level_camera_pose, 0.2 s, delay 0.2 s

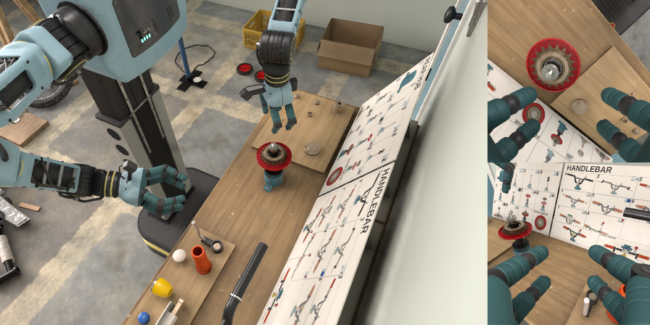R -196 694 447, 95 31 2, 2 0 -100, 39, tips 19 -28 131, 19 28 131, -19 28 131, -19 -28 131. L 42 680 650, 0 100 -2, -27 2 96, 58, tips 19 37 120, 19 -37 120, -19 -37 120, -19 37 120. Base. Camera 905, -5 80 60, 100 7 0
R451673362595531502502500400039t500500500i500500500m500500500r500500500 L511670412500600498473502596058t500500500i500500500m500500500r500500500 B500500500

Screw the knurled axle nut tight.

Rr500499500 L505660432500600499473501596059t500501500i500499500m500499500r500501500
